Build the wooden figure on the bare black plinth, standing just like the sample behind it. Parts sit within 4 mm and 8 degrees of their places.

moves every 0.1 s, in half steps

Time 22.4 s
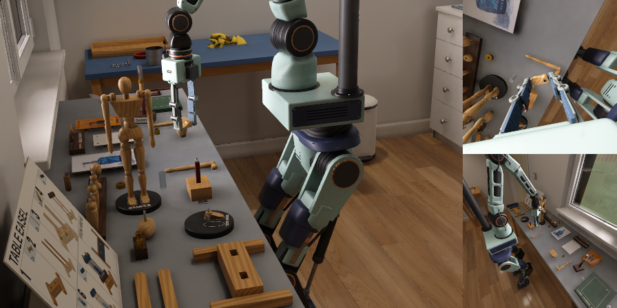C522 R461641664499600501560500580044e515503678

R530486419499432498500
R530492419499430498500
R529496417500430500500
R527500418498432501500
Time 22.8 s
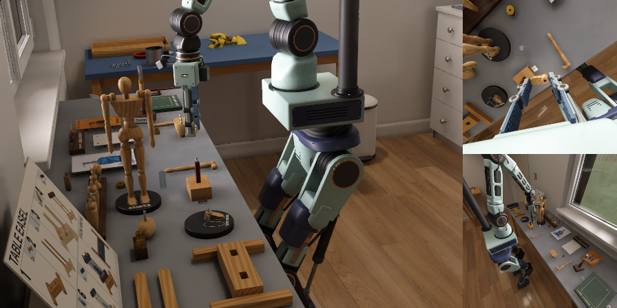C522 R468639646499600501511499599044e517502675

R527502418497432499500
R527506418499432498500
R525512417500432500500
R525516415500432500500
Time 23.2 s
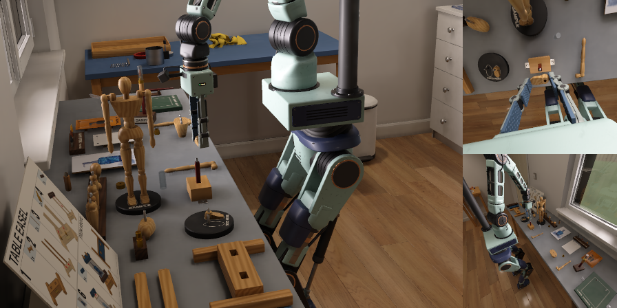C522 R473641627499600501458499591044e514504669

R525520415499432498500
R523524414497434499500e462524464
R520528413498434501500
R518534414498434501500
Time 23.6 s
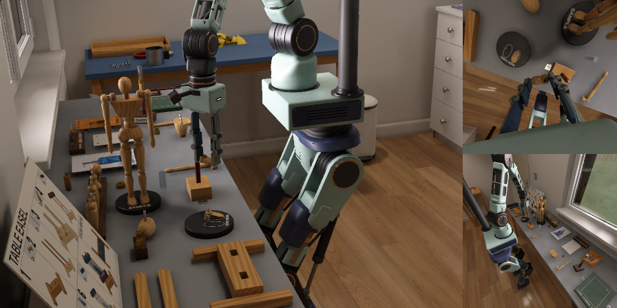C522 R478647608499600501419499559044e507510660

R518540410498436501500
R514548407500438500500
R511552409500442500500
R506552417497452499500
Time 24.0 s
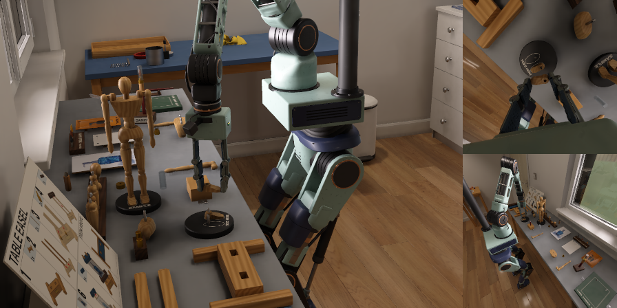C522 R481658588500600501401499516044e498521646

R501546429497462499500
R499534452498476501500
R500522472498488501500
R499508487
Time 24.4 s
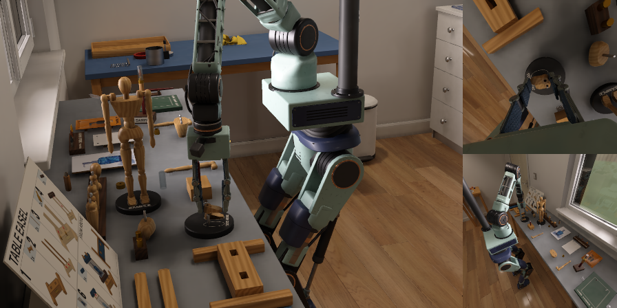C522 R481664579500600501400500500044e493530637

R500502496498498501500
hold
hold
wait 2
R499502503
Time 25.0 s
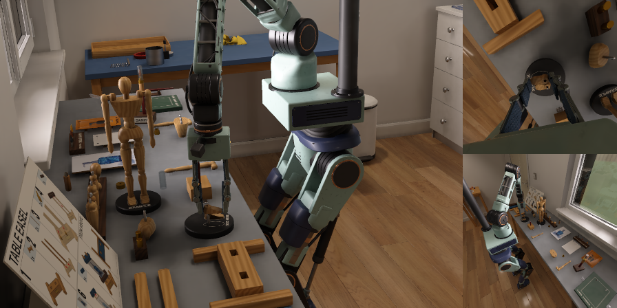C522 R481664579499600500400499499044e494530637

R499506503
R498510501
R500510500499500498500
R500510500
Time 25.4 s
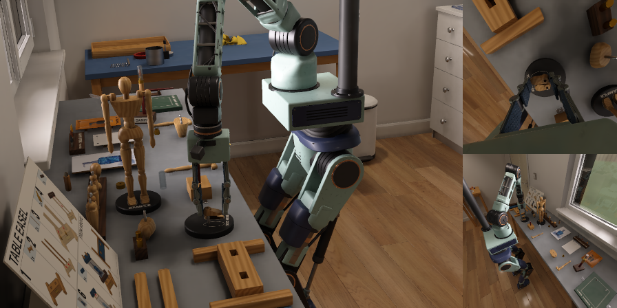C522 R481666579499600500400499500044e493531637

R500510500
R500510500
R500510500
R500510500
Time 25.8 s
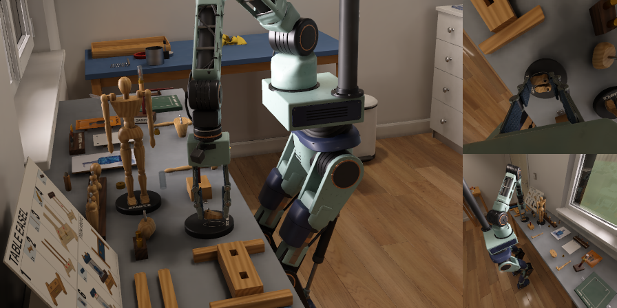C522 R481668579500600500400500500044e492532636

R500510500
R500510500
R498510501
R498510501
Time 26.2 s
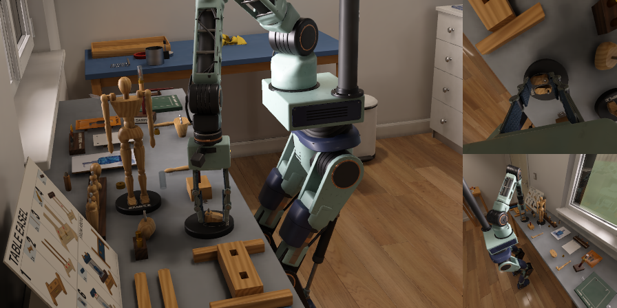C522 R481670579500600500400500500044e492533635

R500508500
R500510500
R500510500
R500508500
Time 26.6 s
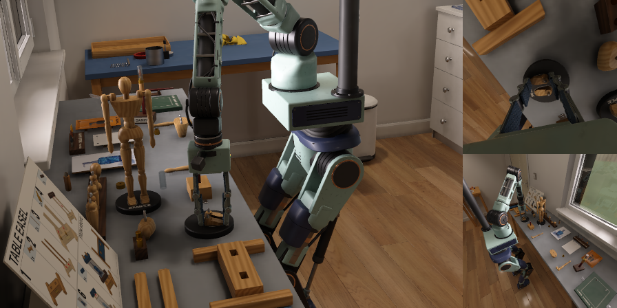C522 R481673579500600500400500500044e491535634

hold
hold
R500500500
R500498500500500500517
hold
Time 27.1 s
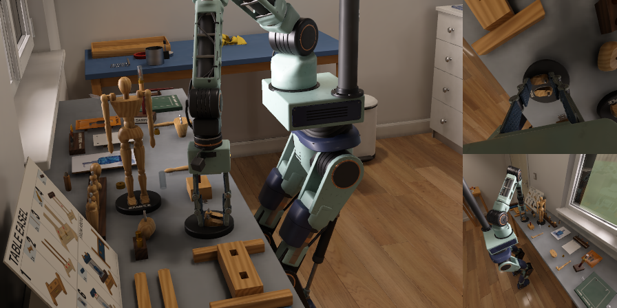C522 R481673579500600500400500500049e491535634

hold
hold
hold
hold
R500490500
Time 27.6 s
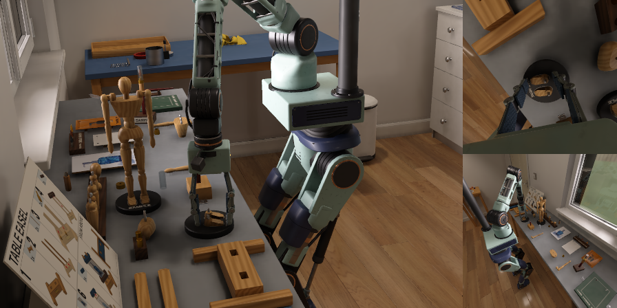C522 R481673579500600500400500500062e491535634

R499476503
R500450504
R502426511
R506412529
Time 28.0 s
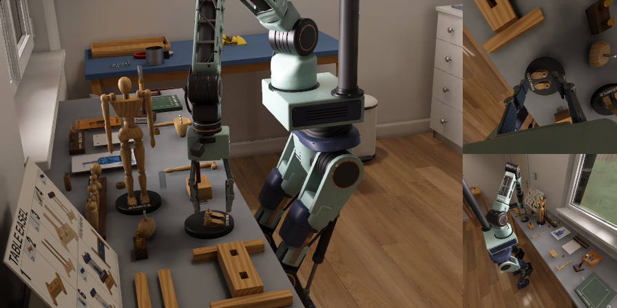C522 R481662580500600499400500500062e494528639

R507408550500500500476
R505414574
R504426591
R497438603
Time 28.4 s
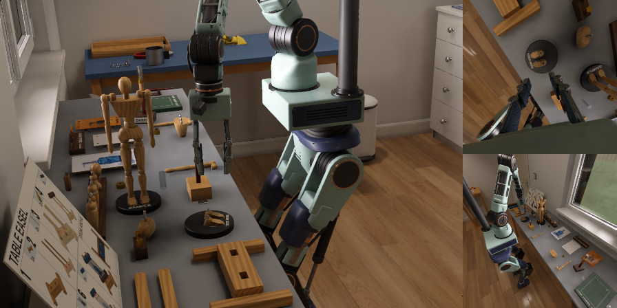C522 R482644595499600499400499500042e502513657

R489448609
R480462610
R471470614
R459480609
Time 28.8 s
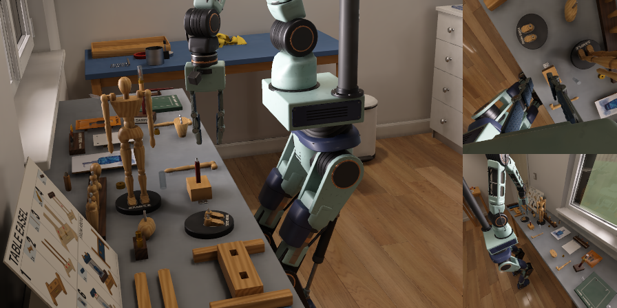C522 R479635616500600498400500500038e513504674

R447490605501498497500
R434500596497496499500
R423506586495494499500
R413514573495492499500
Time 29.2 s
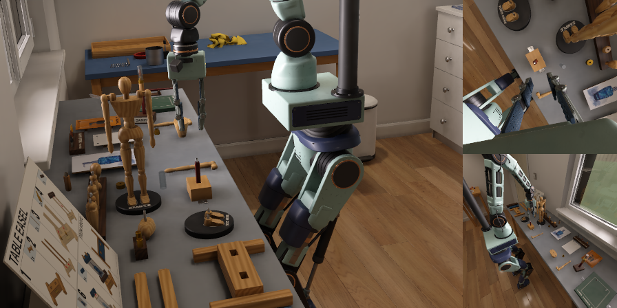C522 R465633640501600495400501497038e514503682

R401520560492492498500
R392526542490492499500
R388530528491490501500
R388532507491490501500
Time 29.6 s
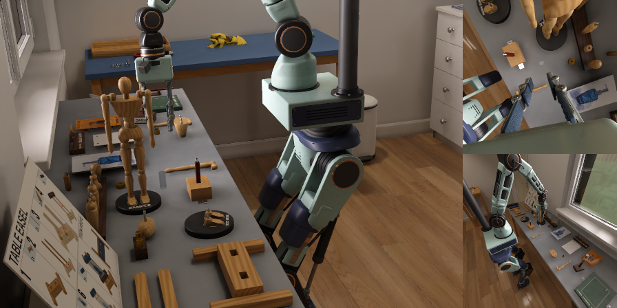C522 R442639650504599488401503490038e497509688

R387534491489490502500
R388534474489490502500
R394532456489492502500
R399528437489494502500
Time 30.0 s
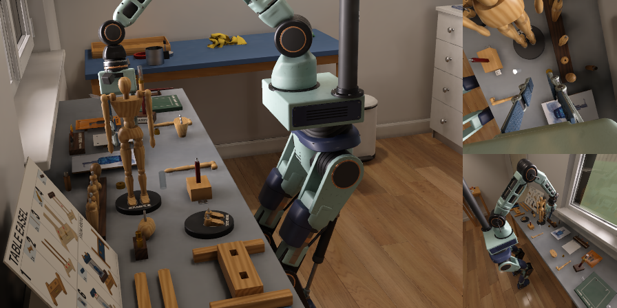C522 R417646646506598480402502483038e476524691

R414524428492494502500
R435516423495494503500
R454510427495496503500
R474504446
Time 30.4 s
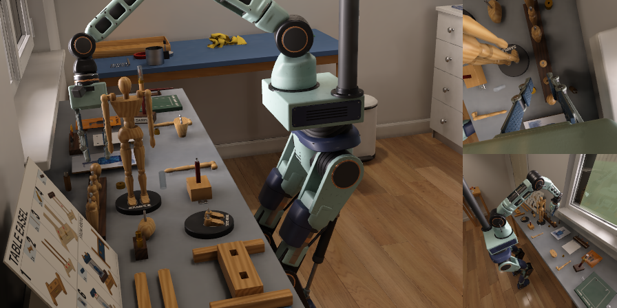C522 R402650631507597476402501478038e465538684

R488502465
R496500481498500501500
hold
hold
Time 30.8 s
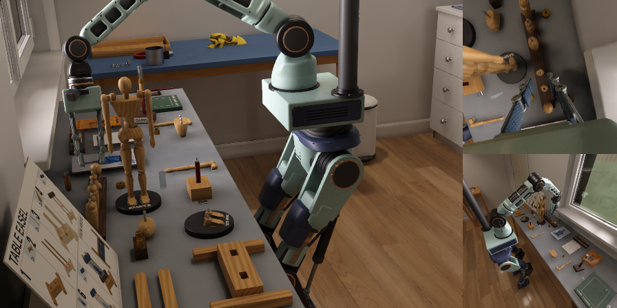C522 R401651626506597475402501478038e463541681

R500498500
hold
hold
R499528491
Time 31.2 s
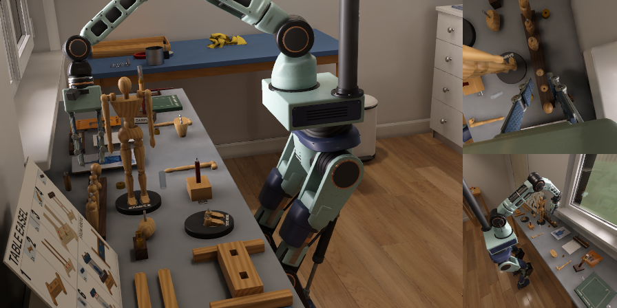C522 R401651626506597475402500478038e463540682

R501554483
R504566479
R502558485501500502500
R503542489
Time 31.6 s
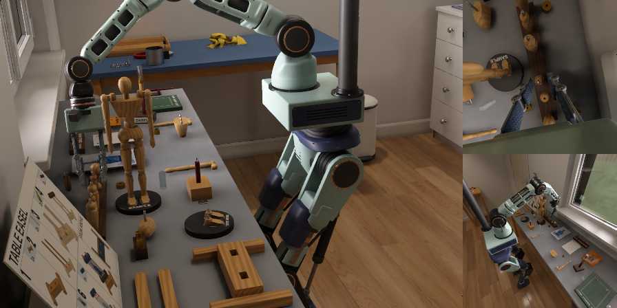C522 R401664622506597476402501478038e460547678

R501522495
R501510497
hold
hold
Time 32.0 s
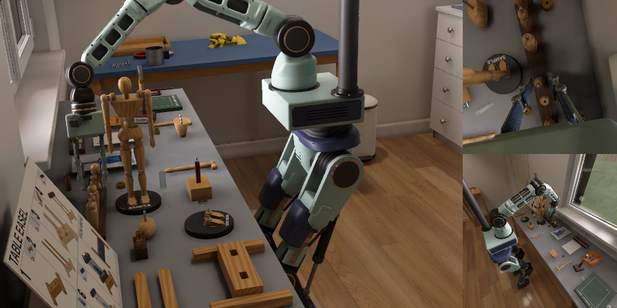C522 R401666622506597476402500478038e459549677

R500500500500500500477
hold
hold
hold
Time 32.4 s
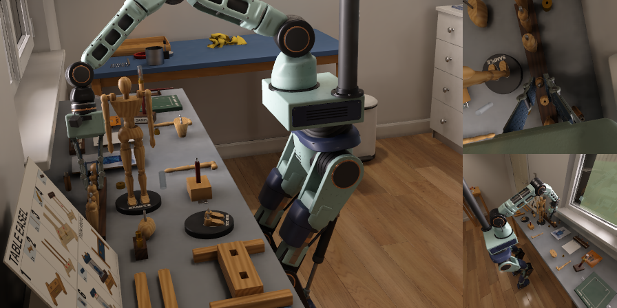C522 R401666622506597476402500478020e459549677

hold
hold
R500500500500500500491
hold
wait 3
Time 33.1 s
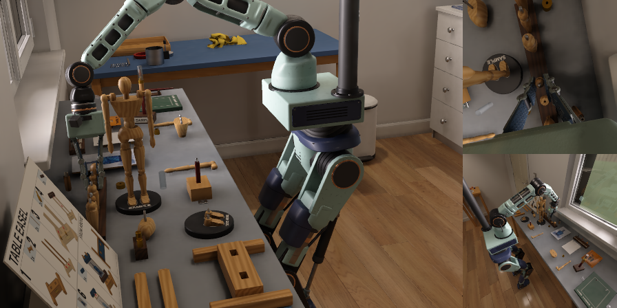C522 R401666622506597476402500478020e459549677

R500492500
R500478500
R499460505
R498446513
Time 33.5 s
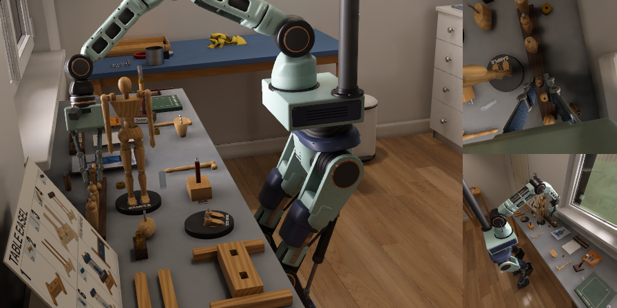C522 R401660622505597476402500478020e460546678

R499428522
R503416531
R516410546
R532414560
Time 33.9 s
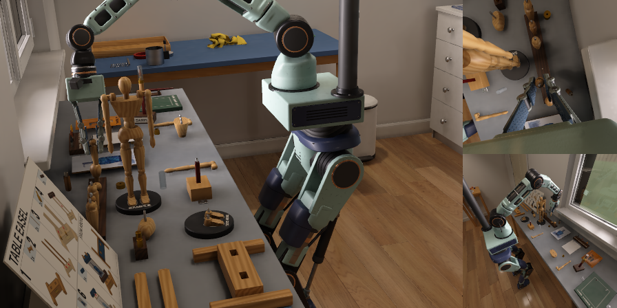C522 R403642631505597476402500478020e467535684

R547422570
R559432574
R571444574
R582454570
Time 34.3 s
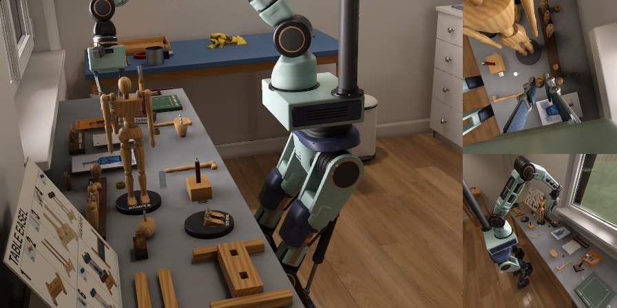C522 R417628647505597475402499478020e482519694

R590466560
R597476549
R599488524
R599500501501502497500
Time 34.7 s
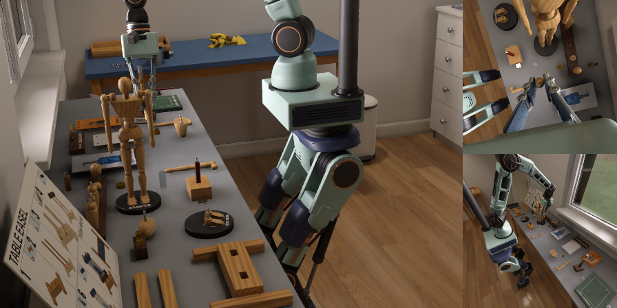C522 R436623655505597475402499479020e502507696

R591512473503514498500
R581520453503526498500
R569526437504534500500
R555528429504538500500
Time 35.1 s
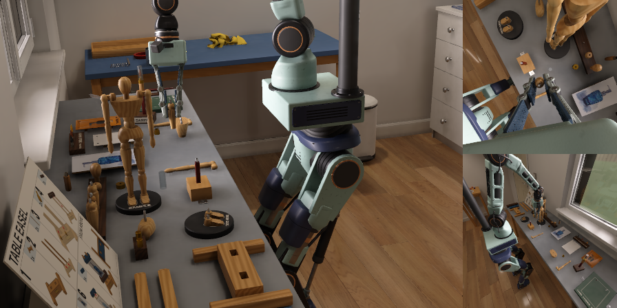C522 R455628644500598478400500500020e515502689

R544528426502538499500
R537526426500538500500
R531526428500536500500
R527528425499534503500
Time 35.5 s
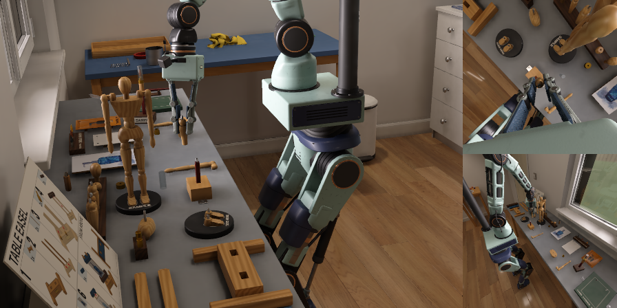C522 R463634627493598480404499527020e514502683

R524528424499534503500
R523528425498532501500
R522530424498532501500
R521532422498532501500
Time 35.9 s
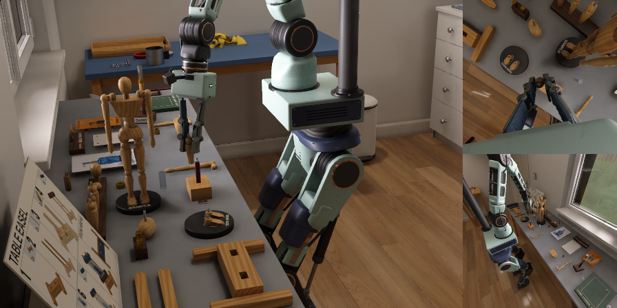C522 R468641611487598483413498550020e510505672

R522534417497530502500
R524536413497530502500
R527542409498530504500
R528544411498526504500
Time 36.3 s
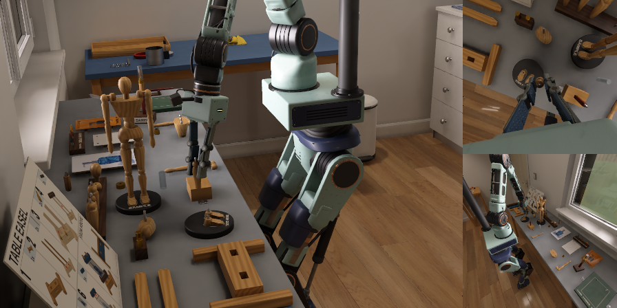C522 R473649591482597485426497567020e510511653

R528542422497518502500
R527540437497512502500
R520528460
R514516480
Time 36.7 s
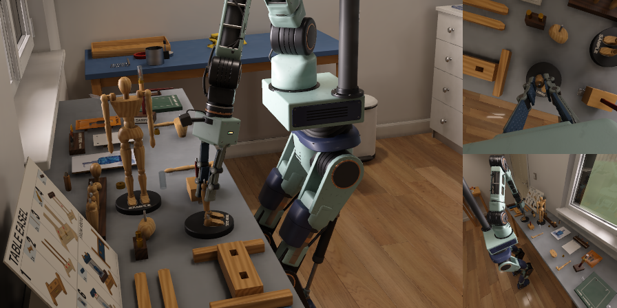C522 R477657580479597485432496573020e514518638

R506506491
hold
hold
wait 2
R500502500
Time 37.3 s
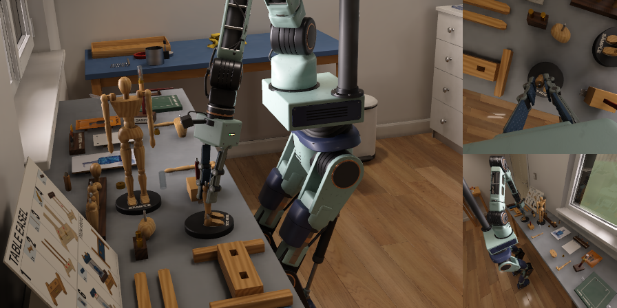C522 R478657579479597485432497573020e514519637

R498506501
R498508501501500497500
R498510501
R498510501
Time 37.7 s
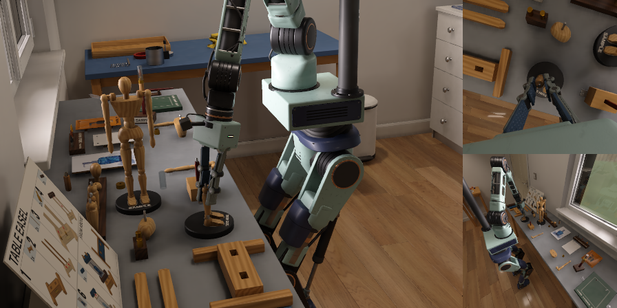C522 R478659579480597485432497573020e513520636

R502510499
R500512500
R500512500
R500510500
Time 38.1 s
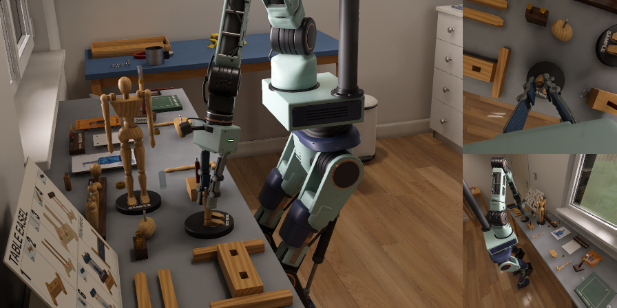C522 R478661579481597485432497573020e513521635

hold
hold
R500500500
hold
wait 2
